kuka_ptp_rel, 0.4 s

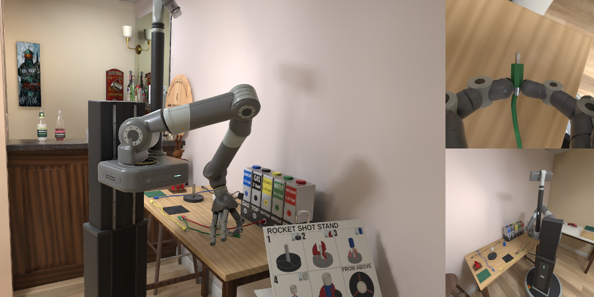R joints -37 66 44 132 99 -87 97, 256 322 69, 53 -9 -84, 3 -99 12, 8, tips 0 -20 158, 30 100 174, 0 11 160, -30 99 175. Torso joints 910. Base. Camera 1119 -687 622, -68 72 -15, 72 69 5

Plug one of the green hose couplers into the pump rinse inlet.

PTP_REL {A1 2.47, A2 -1.21, A3 -0.76, A4 1.54, A5 -15.73, A6 -0.94, A7 -19.35}
GRIP(0.0)
SET_thumb({thumb_x 0.0, thumb_y 4.4, thumb_z -2.8})
SET_index({index_x 0.0, index_y -4.1, index_z 2.0})
SET_middle({middle_x 0.0, middle_y -6.1, middle_z -6.4})
SET_ring({ring_x 0.0, ring_y -2.6, ring_z 0.1})
